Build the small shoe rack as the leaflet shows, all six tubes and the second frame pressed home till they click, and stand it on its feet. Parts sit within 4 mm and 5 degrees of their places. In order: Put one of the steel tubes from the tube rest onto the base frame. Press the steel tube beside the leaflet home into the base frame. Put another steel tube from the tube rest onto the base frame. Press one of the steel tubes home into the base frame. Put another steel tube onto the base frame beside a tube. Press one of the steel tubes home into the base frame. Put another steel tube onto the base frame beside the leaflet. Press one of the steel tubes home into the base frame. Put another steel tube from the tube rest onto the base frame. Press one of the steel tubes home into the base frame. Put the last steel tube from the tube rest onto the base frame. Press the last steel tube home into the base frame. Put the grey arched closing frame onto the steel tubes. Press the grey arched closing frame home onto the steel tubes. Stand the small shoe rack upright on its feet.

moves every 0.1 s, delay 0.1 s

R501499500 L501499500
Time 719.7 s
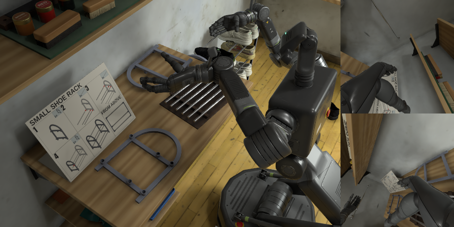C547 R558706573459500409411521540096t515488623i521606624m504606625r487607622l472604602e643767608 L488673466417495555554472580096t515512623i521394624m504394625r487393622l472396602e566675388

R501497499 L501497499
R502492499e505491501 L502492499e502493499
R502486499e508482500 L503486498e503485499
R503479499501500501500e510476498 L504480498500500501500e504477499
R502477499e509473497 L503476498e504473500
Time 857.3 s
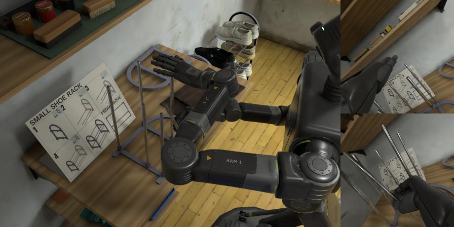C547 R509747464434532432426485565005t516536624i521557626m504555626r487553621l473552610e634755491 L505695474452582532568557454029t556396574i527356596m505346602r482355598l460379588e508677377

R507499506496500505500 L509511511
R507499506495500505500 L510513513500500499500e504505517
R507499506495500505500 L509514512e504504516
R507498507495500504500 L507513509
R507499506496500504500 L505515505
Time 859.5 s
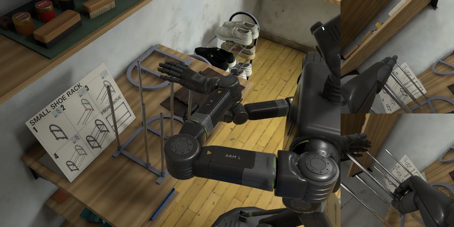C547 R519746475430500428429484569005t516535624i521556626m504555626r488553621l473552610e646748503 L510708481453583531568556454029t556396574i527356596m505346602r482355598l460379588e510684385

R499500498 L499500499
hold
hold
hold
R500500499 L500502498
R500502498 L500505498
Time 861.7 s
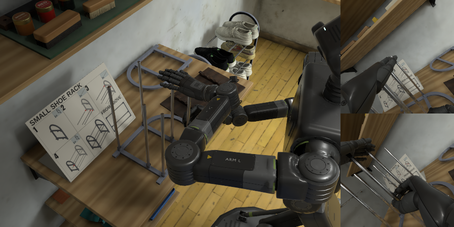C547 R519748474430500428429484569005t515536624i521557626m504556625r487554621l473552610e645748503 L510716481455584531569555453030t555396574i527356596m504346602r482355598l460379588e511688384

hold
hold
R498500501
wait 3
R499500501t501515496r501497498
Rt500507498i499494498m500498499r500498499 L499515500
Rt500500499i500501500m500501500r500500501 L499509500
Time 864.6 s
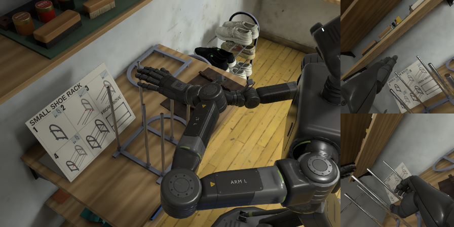C547 R532739490430500428429484569032t515523625i521570626m504570625r487571621l473573610e658735517 L493693455453582531569557454029t556396574i527356596m504347602r482355598l460379588e508676353

hold
hold
hold
R499500500
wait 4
R497502501500500499500
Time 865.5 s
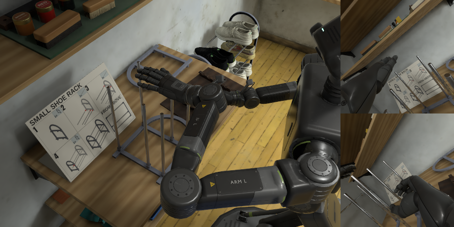C547 R532739490430500428429484569032t515523625i521570626m504570625r487571621l473573610e658735517 L493693455453582531569557454029t556396574i527356596m504347602r482355598l460379588e508676353

R493506505501500496500
R487511510502501493500
R482516515503503491500
R478520519504504488500
R475523524504505486500e479504503
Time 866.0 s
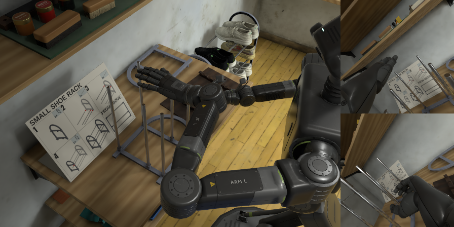C547 R526745495429509430429489570032t515523625i521570626m504570625r487571621l473573610e654736519 L493693455453582531569557454029t556396574i527356596m504347602r482355598l460379588e508676353

R472524531504507483500e475503505
R471525537504509481500e472504505
R471526542503510480500e469505506
R473523546502512479500e466504506
R475520550502514477500e463502507
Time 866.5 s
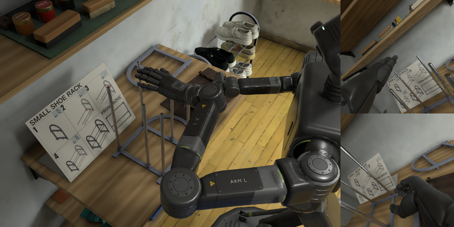C547 R511759514428536441439506579032t515523625i521570626m504570625r487571621l473573610e641738522 L493694455453583531569557454029t556396574i527356596m504347602r482355598l460379588e508676353

R480515553501515476500e462500507
R484511554500517476500e460497508
R490506555499518476500e460494509
R497502556499520476500
R508498560501521475500
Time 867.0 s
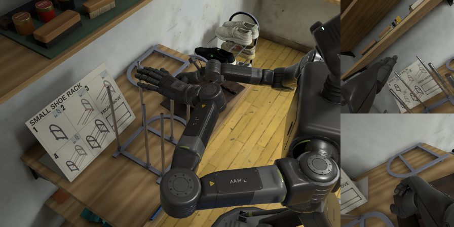C547 R503767543435565461470526592032t515523625i521570626m504570625r487571621l473573610e621737526 L493694455453583531569556454029t556396574i527356596m504347602r482355598l460379588e508676353

R521495566504522474500e468484510
R535491571507524473500e473484509
R546488571507525473500e477483509
R554486565507525473500e481483510
R558483554505524475500e485483509
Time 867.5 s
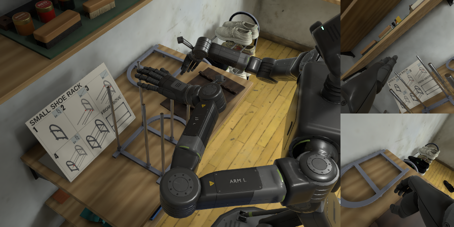C547 R518765579461591489521520596032t515523625i521570626m504570625r487571621l473573610e606729531 L493694455453583531569556454029t556396574i527356596m504347602r482355598l460379588e508676353

R557482542503523477500e488485508
R552481531501521481500e489486507
R544483521500517484500e491488506
R535485513500514487500e493490505
R526489507500510490500e495493503
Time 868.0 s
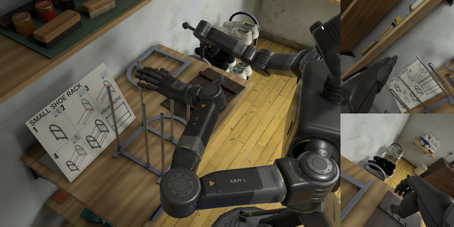C547 R546756598495600500560503580032t515523625i521570626m504570625r487571621l473573610e600721536 L493694455453582531569557454029t556396574i527356596m504347602r482355598l460379588e508676353

R515493503500506494500
R507495501
R503498499500501499500
hold
hold
hold
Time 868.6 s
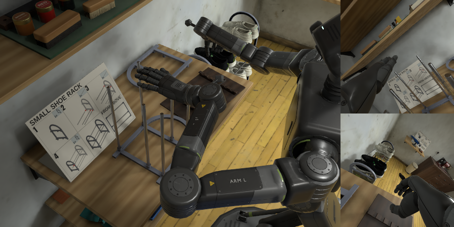C547 R550755599500600500565500576032t515523625i521570626m504570625r487571621l473573610e599719536 L493694455453583531569556454029t556396574i527356596m504347602r482355598l460379588e508676353

hold
R500498499
R501497499
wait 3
B502499502
B510496511
B523491526
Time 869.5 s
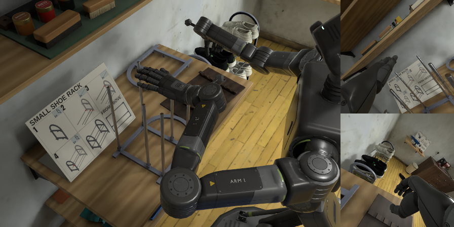C547 R548754599500600500564500577032t515523625i521570626m504570625r487571621l473573610e597719537 L493693455452582531569557455029t556396574i527356596m504347602r482355598l460379588e508676353

R497500500 B537486542
B547483553
B552481559
B552481558
B545483551
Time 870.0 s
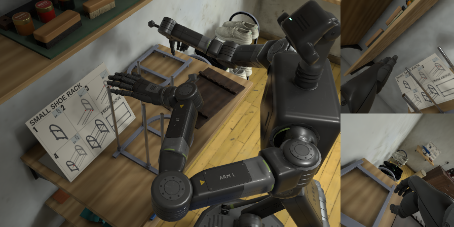C547 R494755600501600500549500587032t515523625i521570626m504570625r487571621l473573610e555719547 L466694448448583521576556468029t556396574i527356596m504347602r482355598l460379588e501676350

B535487540
B521492525
hold
hold
hold
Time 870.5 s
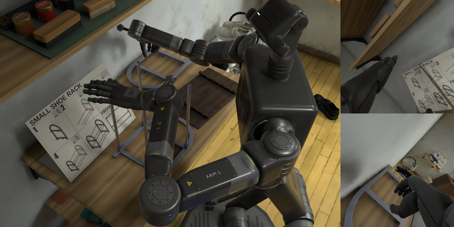C547 R472754597501600500542500591032t515523625i521570626m504570625r487571621l473573610e537720549 L456694442446583518579556475029t556396574i527356596m504347602r482355598l460379588e499676348

hold
hold
hold
hold
hold
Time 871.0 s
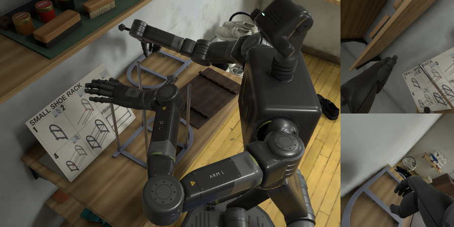C547 R473755597501600500542500591032t515523625i521570626m504570625r487571621l473573610e536719549 L456694443446583517579556475029t556396574i527356596m504347602r482355598l460379588e499676348

hold
hold
R501505499
R501513499
R501522499
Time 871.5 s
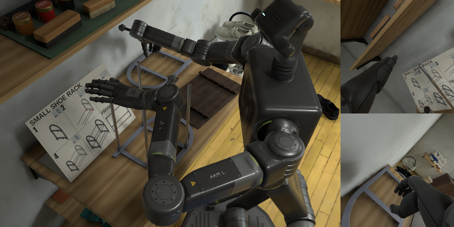C547 R473756597500600500542500591032t515523625i521570626m504570625r487571621l473573610e537720549 L457694443446582518578557475029t556396574i527356596m504347602r482355598l460379588e499676348

R502527499
R503530498
R503530499
R503530499
R502529499
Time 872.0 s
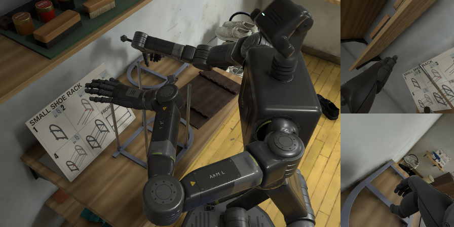C547 R474771597500600500542500591032t515523625i521570626m504570625r487571621l473573610e538724546 L457694443446583518579557475029t556396574i527356596m504347602r482355598l460379588e499676348

R502524498
R501519498t500504500i500497500m500497500r500498500l500498500
R501515499t500506500i500494500m500495500r500496500l500496500
R501512499t500506500m500495500r500496500l500496500
R501508499t500506500i500494500m500495500r500496500l500495500
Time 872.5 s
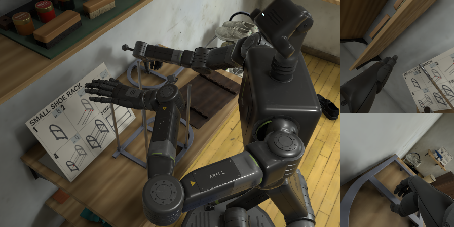C547 R474783597500600500542500591023t515528625i521565626m504566625r487567621l473570610e536726542 L456694443446583518579556475029t556396574i527356596m504347602r482355598l460379588e499676348

R501503499t500505500i500494500m500495500r500496500l500495500
Rt500500499i500494500m500495500r500496500l500494500
R501499499i500499499m500495500r500496500l500494500
Rm500495500r500496500l500494500
Rm500495500r500496500l500494500
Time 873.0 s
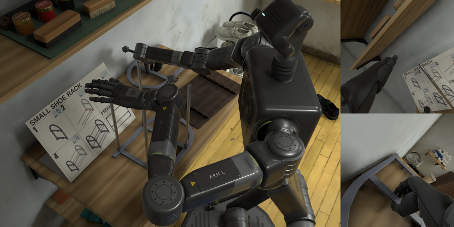C547 R474784597500600500542500591017t515528624i521561626m504559625r487562621l473562610e536726542 L457694443446583518579557475029t556396574i527356596m504347602r482355598l460379588e499676348

Rt500503500i500498500m500499500r500494500
Rt501511498i499494499m500498499r500495500
Rt501519494i499491497m500497497
Rt502520494i499490497m500495497
Rt501520493i500489496m501493497r500497499l500499500
Rt501519494
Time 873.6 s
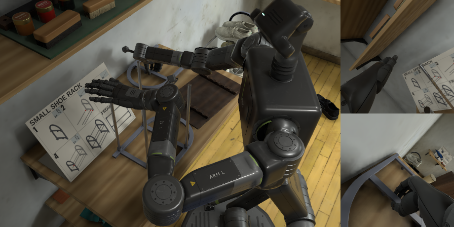C547 R474784597500600500542500591014t516531624i520561625m504558625r487556622l473557610e536726542 L456694443446583518579556475029t556396574i527356596m504347602r482355598l460379588e499676348

R501495499i500488496
R501491499r501497499
R501482499
R503474498
R507466496
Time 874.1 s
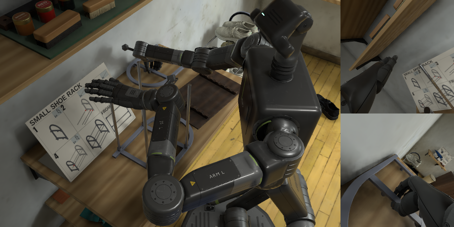C547 R474779596500600500542500591014t516530624i521560625m505558625r488556622l473556610e538726544 L456694443446583518579556475029t556396574i527356596m504347602r482355598l460379588e499676348

R511464494
R510468493e513498511
R508476494
R505487496
hold
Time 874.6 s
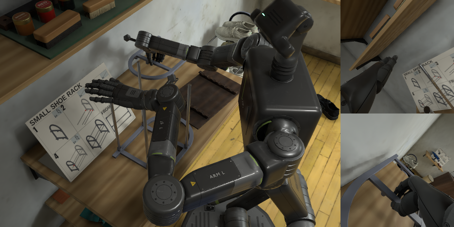C547 R478766594500600500542500591014t516530624i521560625m505558625r488556622l473556610e543726548 L457694443446583518579557475029t556396574i527356596m504347602r482355598l460379588e499676348

hold
hold
B499500499
B493502491
B481506475
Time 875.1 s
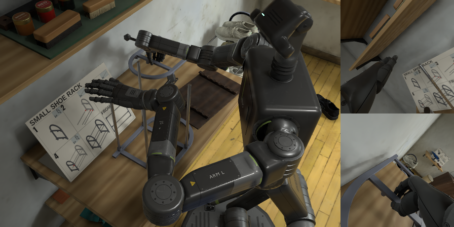C547 R478766594500600500542500591014t516530624i521560625m505558625r488556622l473556610e543726548 L456694443446583518579556474029t556396574i527356596m504347602r482355598l460379588e499676348

B468511457
B457515443
B450517434
B448518431
B452517436
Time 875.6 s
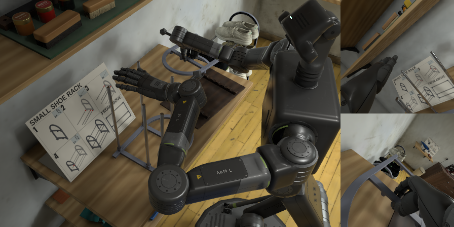C547 R528765602500600500558500582014t516530624i521560625m505558625r488556622l473556610e579726546 L480693457450582527572557461029t556396574i527356596m504347602r482355598l460379588e502676355

B459515445
B469511458
B482506475
hold
hold
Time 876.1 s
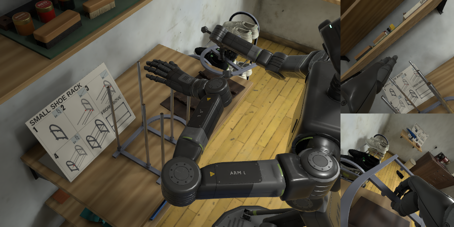C547 R570765600500600500570500572014t516530624i521560625m505558625r488556622l473556610e616726535 L500693464455582535565557450029t556396574i527356596m504347602r482355598l460379588e507676362

R498500501
hold
hold
hold
hold
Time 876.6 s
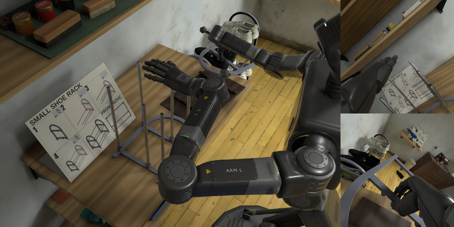C547 R569766601500600500570500572014t516530624i521560625m505558625r488556622l473556610e615726536 L499694465455583534566556450029t556396574i527356596m504347602r482355598l460379588e507676362

hold
hold
hold
R500497498500498500500 L498499496
R500494496500496500500 L496498493500501500500
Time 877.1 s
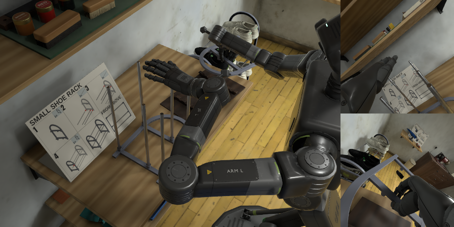C547 R569766601500600500569500572014t516530624i521560625m505558625r488556622l473556610e615726536 L499694465455583534566556450029t556396574i527356596m504347602r482355598l460379588e507676362

R499492494501493500500 L491498489500502500500
R497490492500489500500 L487499486499503499500
R495488490500485500500 L481500481499503499500
R494486490500483500500 L477499478499504499500
R494485489500481500500 L474499476499504499500e508498467
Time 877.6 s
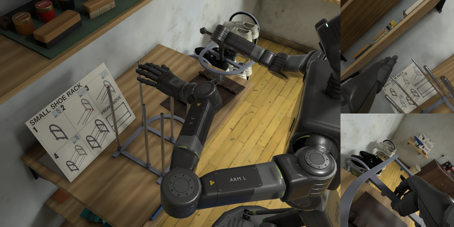C547 R567762597500600500555500583014t516530624i521560625m505558625r488556622l473556610e620727536 L492694459457583535564555447029t556396574i527356596m504347602r482355598l460379588e509676353

R493484488500480500500 L474499476499505499500e509497467
R493483488500480500500e517496504 L474499476499505499500e510497469
R494485488500480500500 L474499475499505499500e511497471
R494482489501480500500t500519494i499489496m500494497r500496498 L473497475500504499500
R493486488500480500500 L473502475499504498500
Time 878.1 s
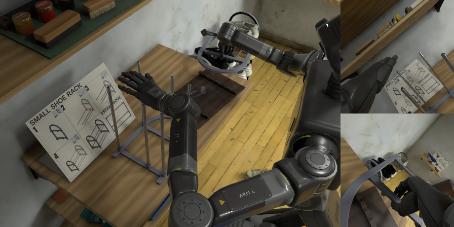C547 R564754592500600500523500597014t516530624i521560625m505558625r488556622l473556610e628725538 L478693447462585537560553440029t556396574i527356596m504347602r482355598l460379588e514675337

R493484488500480500500 L473499475499504499500
R493483488500480500500 L473498475499505499500
R494484488500480500500 L474500475499505499500
R494484488500480500500 L473499475499505499500
R493484488500480500500 L474499476499504499500
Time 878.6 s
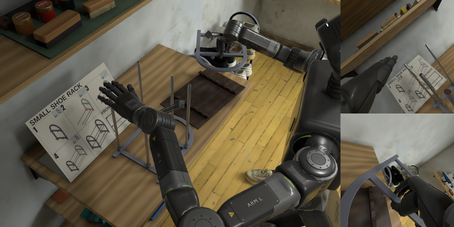C547 R560747586501600500487500599014t516530624i521560625m504558625r487555621l473556610e635722540 L464694435467587538556550434029t556396574i527356596m504347602r482355598l460379588e519673327

R493484489500481500500 L476499478499504499500
R493484489500480501500 L479499481499503499500
R493484488500480501500 L484499484499503500500
R494484488500480500500 L489499489499502500500
R494484488500480500500 L493499492
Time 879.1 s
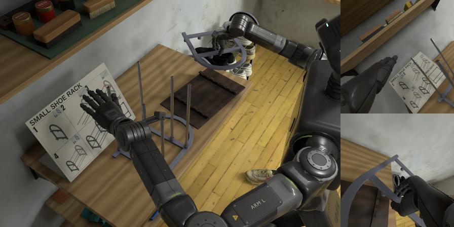C547 R556739580500600500450500586014t516530624i521560625m504558625r487555621l473556610e641717542 L453694425471588538552548430029t556396574i527356596m504347602r482355598l460379588e521672323

R494485489500480500500e504495503 L497499496500501500500e500497500
R493484489500480501500e505490506
R493483488500481501500
R493481487500481501500
R492479486500480501500
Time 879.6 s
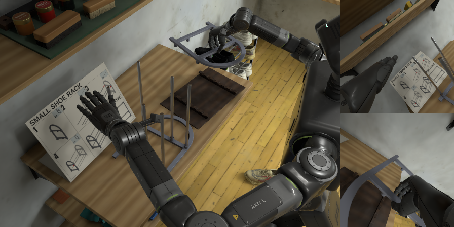C547 R552733575500600500425500566014t516530624i521560625m504558625r487555621l473556610e643713544 L452694424472588538552548429029t556396574i527356596m504347602r482355598l460379588e521672323

R491477485499480502500
R490474483499480503500
R490472483499480504500
R490471482499480504500
R491473483498482503500
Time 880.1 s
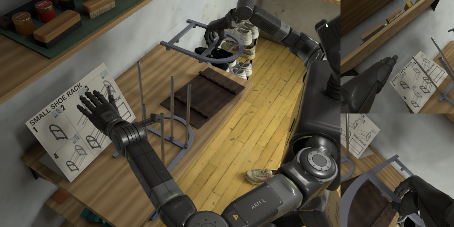C547 R547721567496600498407497536014t516530624i521560625m504558625r487555621l473556610e640709547 L452694424472588538552548429029t556396574i527356596m504347602r482355598l460379588e521671323

R494482489499489502500t499519494
R498492495
hold
hold
hold
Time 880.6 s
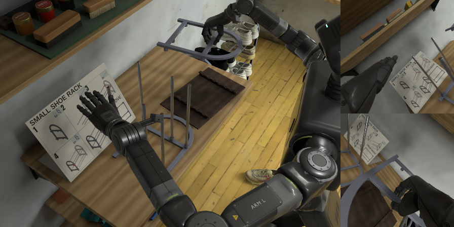C547 R545715563494600497403495523014t516530624i521560625m504558625r487555621l473556610e637707548 L452694424472588538552548429029t556396574i527356596m504347602r482355598l460379588e521671323

hold
L502499498
hold
hold
L501499499
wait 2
R497487493499492502500
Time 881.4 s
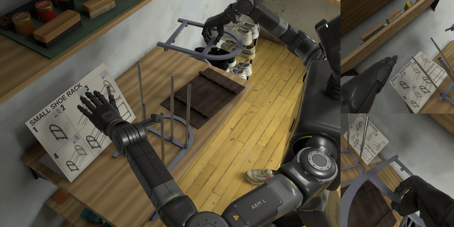C547 R545715563494600496403495523014t516530624i521560625m504558625r487555621l473556610e637707548 L452694424472588538552548429029t556396574i527356596m504347602r482355598l460379588e521672323

R492476486498484503500
R489470482499480504500
R489470481499480504500
R489470481498480504500
R489470482498480503500
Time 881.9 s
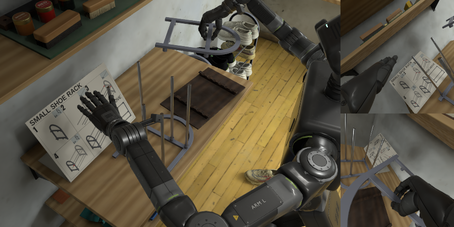C547 R540703556491599492401491495014t516530624i521560625m504558625r487555621l473556610e629705549 L452694424472588538552548429029t556396574i527356596m504347602r482355598l460379588e521672323

R489472481499480504500
R488473479499481504500
R485476475498481504500
R482480471498481505500
R478485465499481506500
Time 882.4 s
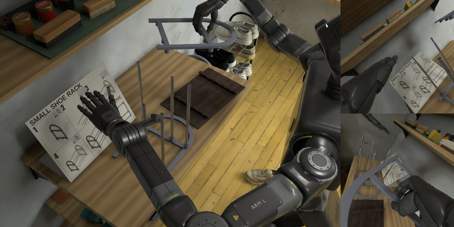C547 R533691545489598485409484462014t516530624i521560625m504558625r487555621l473556610e614701549 L452694424472588538552548429029t556396574i527356596m504347602r482355598l460379588e521671323

R475488460499482507500
R472492456499482507500
R470495453499482507500
R469496452499482507500
R469496453498483508500
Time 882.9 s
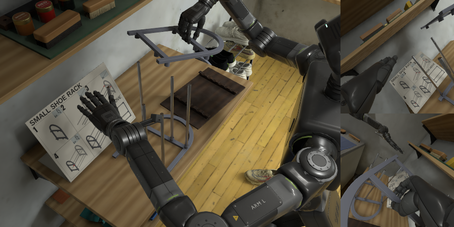C547 R518687523484596479429474435014t515530624i521560625m504558625r487555621l473556610e596701543 L452694424472588538552548429029t556396574i527356596m504347602r482355598l460379588e521671323

R470496452498482508500t498519494r501497499
R471497454499483507500
R473499458499485507500
R477501464499488506500
R483503472499491504500
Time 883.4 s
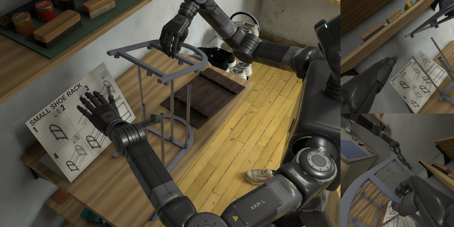C547 R503686500479594471454465418014t515530624i521560625m504558625r488556622l473556610e578700531 L452694424472588538552548429029t556396574i527356596m504347602r482355598l460379588e521671323

R488502480499494503500
R493503488500496502500
R497502494
R500501499
hold
